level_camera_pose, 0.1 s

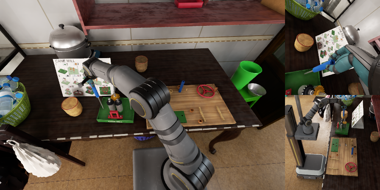R -286 517 478, -1 100 2, -68 -2 73, 12, tips 13 26 104, 18 50 105, 4 52 105. Base. Camera 1543, 0 79 61, 100 0 0
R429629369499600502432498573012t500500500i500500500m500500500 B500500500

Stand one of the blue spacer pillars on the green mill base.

R428632369499600502432498573000t502517494i499489496m501494497
